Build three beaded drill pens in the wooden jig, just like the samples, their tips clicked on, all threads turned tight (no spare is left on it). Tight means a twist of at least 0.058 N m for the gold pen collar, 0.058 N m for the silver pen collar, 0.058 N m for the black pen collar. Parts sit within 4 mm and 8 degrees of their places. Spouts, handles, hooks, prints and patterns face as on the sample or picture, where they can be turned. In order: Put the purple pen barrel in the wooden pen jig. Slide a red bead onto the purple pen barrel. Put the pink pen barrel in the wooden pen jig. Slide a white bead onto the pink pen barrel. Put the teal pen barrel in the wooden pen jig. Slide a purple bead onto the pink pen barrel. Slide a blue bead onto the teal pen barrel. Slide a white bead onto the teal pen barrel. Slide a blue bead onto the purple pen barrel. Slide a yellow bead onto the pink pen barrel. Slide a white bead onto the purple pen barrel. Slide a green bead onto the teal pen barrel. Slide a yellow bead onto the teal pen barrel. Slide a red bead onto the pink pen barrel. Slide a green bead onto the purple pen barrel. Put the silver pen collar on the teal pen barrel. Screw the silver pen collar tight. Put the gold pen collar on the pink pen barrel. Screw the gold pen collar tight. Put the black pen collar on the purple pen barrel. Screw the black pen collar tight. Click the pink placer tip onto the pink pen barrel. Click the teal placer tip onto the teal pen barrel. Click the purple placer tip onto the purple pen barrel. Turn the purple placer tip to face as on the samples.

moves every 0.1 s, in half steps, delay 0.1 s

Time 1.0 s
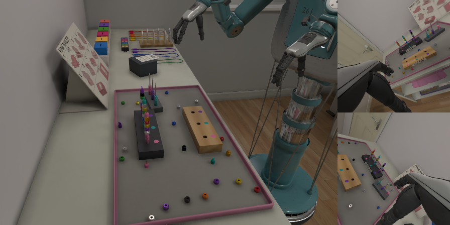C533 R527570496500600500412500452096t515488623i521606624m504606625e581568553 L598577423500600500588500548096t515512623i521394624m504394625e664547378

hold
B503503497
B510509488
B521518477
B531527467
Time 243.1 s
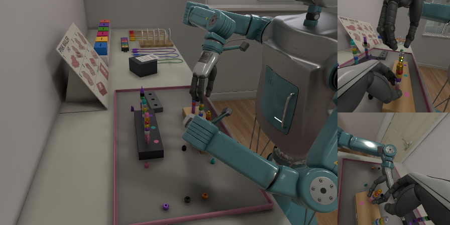C533 R532593422508600495435502424028t515526624i524568626m506568625e533550516 L536620410555570545563500423022t514472624i522436625m508435625e586609342

R463494597487480480500 L493486495476486522500i501499500
R463496597487482480500 L493486495474486522500t501500500
R463500597487480480500 L493488495474484522500
R462502599487480480500 L493490495474484522500
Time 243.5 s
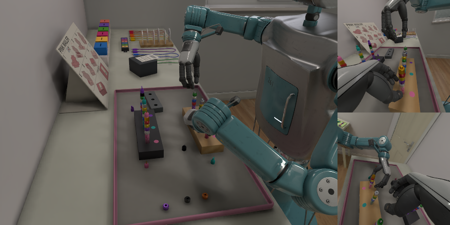C533 R525591445526596487447503415028t515526624i524568626m506568625e542560543 L533617408538586535572497431026t515474624i524433626m506433625e586605337

R463502597489480480500 L493490495474486522500
R465502593489480482500 L491490494474486522500
R469502582491482484500 L489492496474486522500
R474502569492486486500 L490494496474486522500
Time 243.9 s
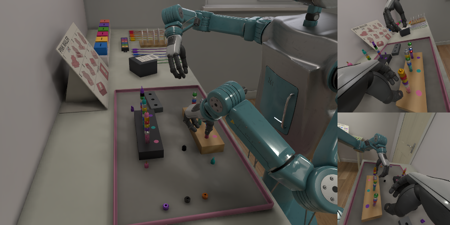C533 R518591465541590483460501408028t515526624i524568626m506568625e548566551 L531616406520596520580496440026t515474624i524433626m506433625e585602335

R481500550495490491500e508500510 L489494496474486522500
R488502532 L489498496474486522500
R495500517500498498500 L482502497481488517500
L474510496490494510500
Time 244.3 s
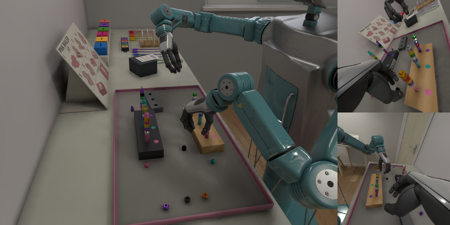C533 R514591474547587483465500406028t515526624i524568626m506568625e549566553 L528615405505600505585499448026t515474624i524433626m506433625e582600336

L466522496495498503500
L462536497
L468536498
L482528499
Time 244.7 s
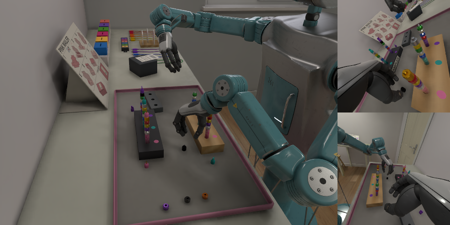C533 R514591474547586483466500406028t515526624i524568626m506568625e549566553 L521619404501600500587500450026t515474624i524433626m506433625e581601338

L494516499
hold
L500502500
hold
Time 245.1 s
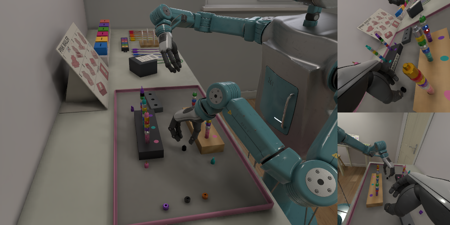C533 R514591474547586483466501406028t515526624i524568626m506568625e549566553 L519623404500600500587500450026t515474624i524433626m506433625e582602339

hold
R501506492 L500512500
R503514484 L500524500
R507526469499500496500 L500532500
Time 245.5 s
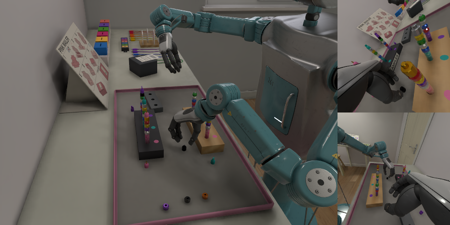C533 R515592473547586483466501406028t515526624i524568626m506568625e549566552 L519626404501600500587500450026t515474624i524433626m506433625e582603339

R512538455496500489500 L500532500
R516552442493500483500 L500526500
R518562432493500481500 L500518500t500497500i500503500m500502500
R518562432493498481500 L500510500t500491500i500509500m500508500
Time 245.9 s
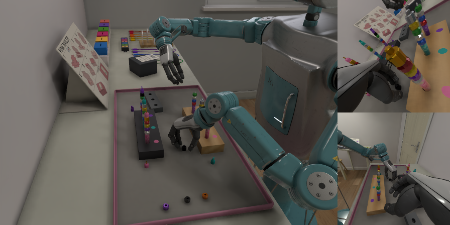C533 R517600463555581481466501406028t515526624i524568626m506568625e546570549 L519631404500600500587500450026t515473624i524433626m506433625e584605339

R519560440493498483500 Lt500497500i500502500m500501500
R522556457493500484500e492532476 Lt501489497i499506498m500505498
R525552474494500487500 Lt500497500i500505500m500504500
R531548483496500487500 Li500504500
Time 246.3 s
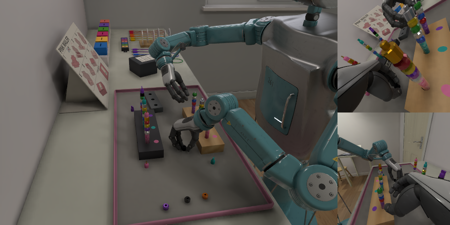C533 R523614451566572477467500406028t515526624i524568626m506568625e543580541 L519632404500600500587500450010t516464623i523440625m506439624e585606339

R537544486496500487500 Lt499505501i500498500m500503501
R532534489497500491500 Lt500494498i499503499m500502499
R521522494t500502500i500497500m500498500 L500498500t502483494i499508497m499506496
R509510497498500500500t500508500i500494500m500495500 L500488500t503476491i498513496m499510495
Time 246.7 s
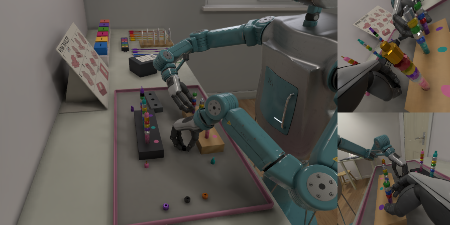C533 R529620449570567476467501405027t515526624i524568626m506568625e544584541 L519632404500600500587500450008t515465624i523442625m506442625e585606339

Rt500507500 L500476502t502479492
R500498500500500500500t500504500i500494500m500495500 L501454504t501485495i498510497m500508497
R500500500t500503500i500495500m500495500 L503432509t501485494i498510496
Rt500499500i500499500m501500500 L505410519
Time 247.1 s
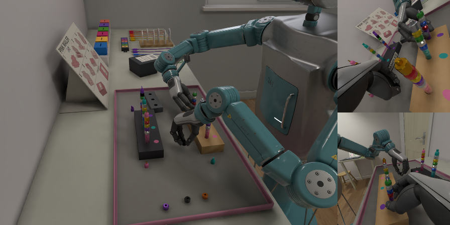C533 R530621449570567476467501405013t515533624i524560626m506561625e545585541 L519623405500600500587500450005t515463623i524443625m506442625e581602339

Rt500507498i499496499m500497499 L507400532
Rt501517495i498491497m500492497 L511404551
Rt503526490i498487495m499487495 L517414568
Rt503524490i498488495m499487494 L522432585
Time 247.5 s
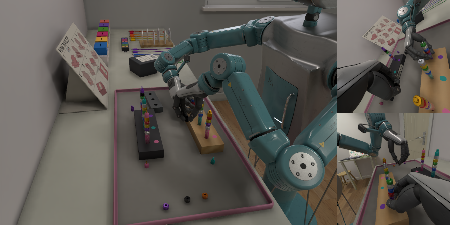C533 R530621449570567476468501405006t516537623i523557625m507560625e545585541 L521605413500600500587500450005t515463623i524443625m506443624e572596344

Rt502522491i498489496 L524450597
Rt502519493i498491497m499489495 L527466604e449458572
Rt501516494i499493498m500491497 L526478606t502483493i498510496e455440559
Rt501513495i499495498m500493497 L524494594t503480492i498511496m499509496e465438547
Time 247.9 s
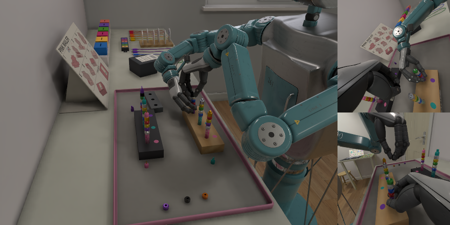C533 R530621449570567476468500405005t516537624i523556625m506559625e545585541 L527595436500600500587499450005t515463623i524443625m506443625e558584362

Rt500509497i500496498m500495498 L519508576t503477491i498513495m499510495e475450536
Rt500506498i500498499m500496498 L512516547t503476490m500511495e487470518
Rt500504499m500497499 L504518521i497515494m500512494e495486503
Ri499498500m500496499 L501512506t503478490i496514494e501492494
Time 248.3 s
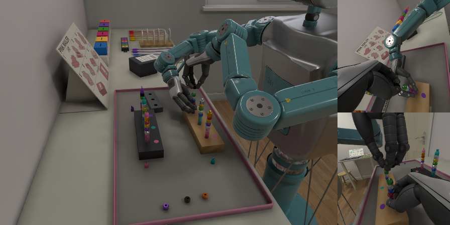C533 R530621449570567476467500405007t516537624i524557625m507560625e545585541 L530597447500600499587499450004t515462623i525443625m506442625e554577367

Rt500507498i499498499 L500506502t503480492i496513495m499511495e501490492
Lt503481492i497512495m499510495e501492494
Rt500506498i500498499 Lt503482493i497511496m499509496
Rt499505499 Lt502484494
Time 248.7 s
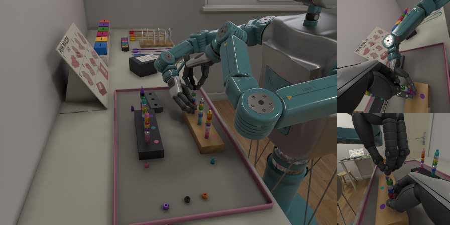C533 R530621449570567476467500405007t516536624i523557625m507560625e545585541 L530598447500600500587500450004t515462623i525444625m506443625e554575366

Rt500506498 Lt502485494i497510496m500508496
Lt502485495m500507497
Lt502486495
Lt503484494
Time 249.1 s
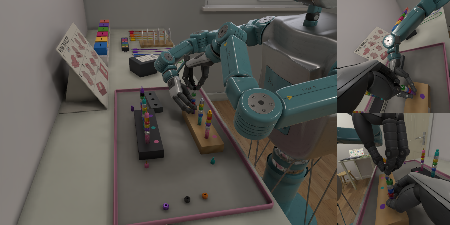C533 R530621449570567476467500405007t516536624i524557625m507560625e545585541 L530598447500600500587500450005t515463624i523443625m506443625e554576366

L500502502
Rt500508497i499497499m499495498 L499506504t502489497i499507498m500504498
L499508508t502488496i499508497m500505498
Rt500509497 L499508506
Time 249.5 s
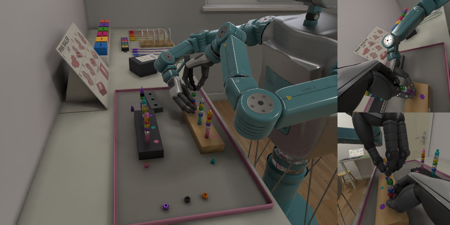C533 R530621449570567476467500405007t516537623i523557625m506560625e545585541 L530599448500600500587500450005t515463624i524443625m506443625e554576367

Rt500511496i499495498m500493497 L500508502t502489496i498508497m500504498
Rt500513495i499494498 L500508500
Rt501514495m500492496 L500508500
L500508500
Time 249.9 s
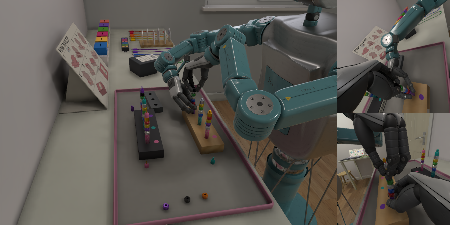C533 R530621449570567476468500405006t516537623i523556624m506559625e545585541 L530601448500600500587500450005t515464624i524444625m506443625e554577367

L500506500t502487496m500505498
L500504500i498508497
Rt500514495
hold
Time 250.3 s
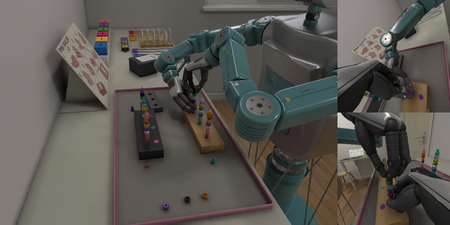C533 R530621449570567476468500405006t516537623i523556624m506559624e545585541 L529602448500600500587500450005t515463624i524444625m506443625e555578367

hold
L506500501
R502500500 L510502502500506500500t502489496m500504498
L508502501500536500500i498507497
L504502501500568500500t502490497
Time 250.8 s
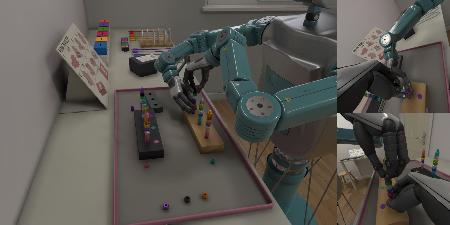C533 R530621449570567476468500405006t515537623i523556624m506559624e545585541 L531602449500600500581500442006t515464624i524444625m506443625e555578365

L500502498500584500500t502489497
Rt500513496i499496499m499493498 L500500500500588500500t502488496i499508497
L500500500500590500500t502486495m500505498
L500500500500590500500t502489497i499507498m500504499
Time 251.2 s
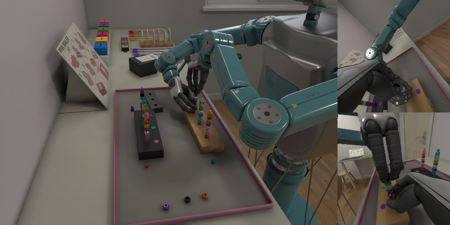C533 R530621449570567476467500405006t515536624i523556625m506559624e545585541 L531602448500600500540500408006t515464624i524444625m506443625e557579361

L500500500500590500500t500496499i499502499m500501499
L500500500502582500500t500501500i499499500m500499500
L496500499502542500500t500501500i499498500
L494500499500494500500t500502500i500498500m500498500
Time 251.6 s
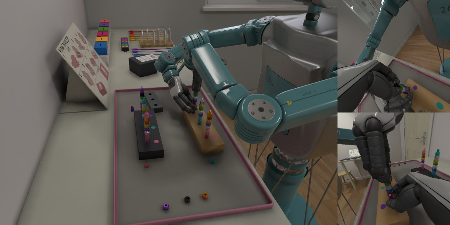C533 R530621449570567476467500405006t515536624i523556625m506559625e545585541 L531602448500600501482501402008t515465624i524442625m506442625e555579366

R500500500 L494502499498444500500t500502500i500498500m500497500
L498502500498410500500t500506500i500494500m500494500
L500500500500394500500i500494500m500494500
L502498500500390500500
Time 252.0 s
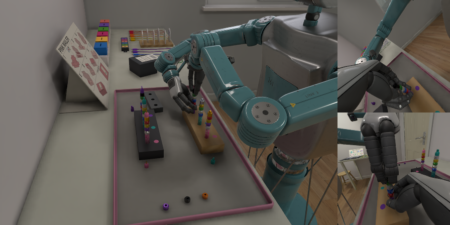C533 R530621449570567476467500405006t515537624i523556625m506559625e545585541 L530602448500600499535499406019t515471624i523437625m506436625e556578361

L500500500500388500500
L500500502502388500500i500499500
L500498502502390500500e478470559
L502498502500390500500e474430567
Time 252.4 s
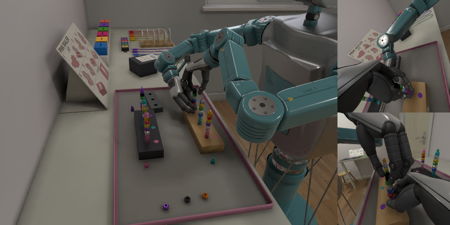C533 R530621449570567476467500405006t515537624i523556625m506559625e545585541 L530602448501600500592499460022t515472624i524435625m506434625e554575368

L500500502498390500500e478398577
L498498502500388500500e489390585
L500498500500388500500e502396594
L500500500500390500500t500497500i500502500m500502500e512412595
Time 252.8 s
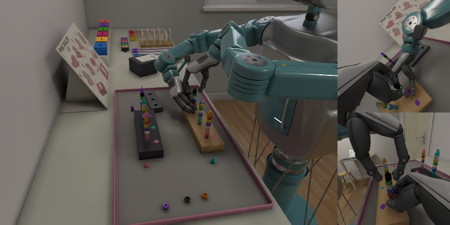C533 R530621449570567476468500405006t515537624i523556625m506559625e545585541 L530602448501600500593499537022t515472624i524435625m506434625e551553385

L500500500500390500500t500495500i500504500m500507500e518436594
L500500500500396500500t500495500m500504500
L500500500500434502500t500495500i500504500m500504500e508500548
L500504500500484500500t500496500i500504500m500504500
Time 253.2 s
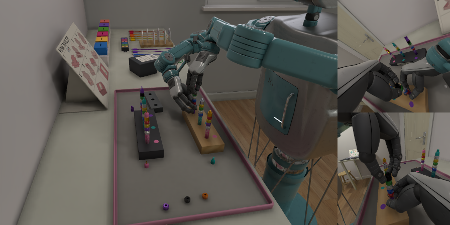C533 R530621449570567476467500405006t515537624i523556625m506559625e545585541 L530602448501600500551499586014t515467624i524438625m506439625e554546398

L498504500500542500500i500504500
L500502500500588500500t501497499i500500499m500499500
L500500498500610500500t501491497i499502499m500501499
L500500500502614500500t502486495i499505498m500504498
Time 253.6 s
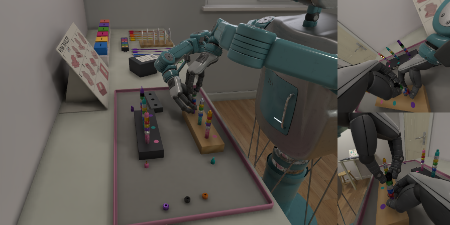C533 R530621449570567476467500405006t515537624i523556625m506559625e545585541 L530603448500600500585500553009t515464624i524440625m506442625e553544390

L500500500502614500500i499507498
L500500500500614500500t501488496i499509498m499505498
L500500500500614500500i499509497e514514397
L500500500500612500500t502488496i498509497
